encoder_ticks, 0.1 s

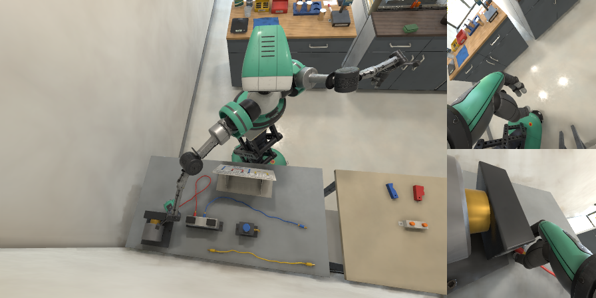R joints 69 88 -134 45 112 -68 136, 33 -780 15, 2 -5 -100, -100 2 -2, 15, tips 15 30 125, 24 61 126, 6 58 125, -10 40 66, -21 39 60. L joints 124 -2 104 92 -138 -66 52, 319 598 322, 20 -24 -95, 61 -72 31, 29, tips 15 -25 125, 24 -69 126, 7 -69 126, -10 -40 66, -21 -39 59. Torso joints 366. Base. Camera 500 -535 1355, -39 18 -90, 62 77 -11
2836,3044,521,2561,3319,1270,3595,15,15,30,125,24,61,126,6,58,125,-10,40,66,-21,39,60,3457,2027,3227,3096,481,1292,2639,29,15,-25,125,24,-69,126,7,-69,126,-10,-40,66,-21,-39,59,366,0,0,2048

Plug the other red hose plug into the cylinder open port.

2830,3038,518,2556,3332,1276,3592,0,15,34,124,24,58,125,6,57,125,-10,40,66,-21,39,60,3457,2025,3227,3097,480,1292,2640,29,15,-25,125,24,-69,126,7,-69,126,-10,-40,65,-21,-39,59,366,0,0,2048
